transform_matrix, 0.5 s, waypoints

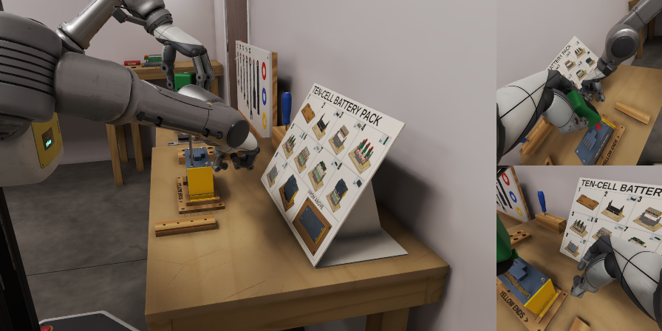R 545 -201 116, -13 49 -86, 97 26 0, 5, tips 17 35 122, 18 66 124, 7 46 80, -11 43 71. L 463 -143 281, -1 -2 -100, -87 48 0, 36, tips 14 -25 134, 25 -77 135, 6 -76 135, -12 -70 131. Base. Camera 419 -1038 448, 18 91 -36, 98 -21 -2
right matrix: -0.221 0.966 -0.131 0.545 0.835 0.257 0.486 -0.201 0.503 -0.002 -0.864 0.116; gripper: 0.005; thumb: 0.017 0.035 0.122; index: 0.018 0.066 0.124; middle: 0.007 0.046 0.080; ring: -0.011 0.043 0.071
left matrix: -0.485 -0.875 -0.013 0.463 -0.874 0.485 -0.024 -0.143 0.027 0.000 -1.000 0.281; gripper: 0.036; thumb: 0.014 -0.025 0.134; index: 0.025 -0.077 0.135; middle: 0.006 -0.076 0.135; ring: -0.012 -0.070 0.131
base: 0.000 0.000 0.000

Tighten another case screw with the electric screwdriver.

right matrix: -0.221 0.966 -0.132 0.545 0.835 0.257 0.486 -0.201 0.503 -0.003 -0.864 0.116; middle: 0.007 0.047 0.080
left matrix: -0.496 -0.868 -0.016 0.463 -0.868 0.497 -0.019 -0.141 0.025 0.004 -1.000 0.284; gripper: 0.021; thumb: 0.018 -0.057 0.123; index: 0.023 -0.055 0.129; middle: 0.007 -0.066 0.132; ring: -0.011 -0.067 0.130
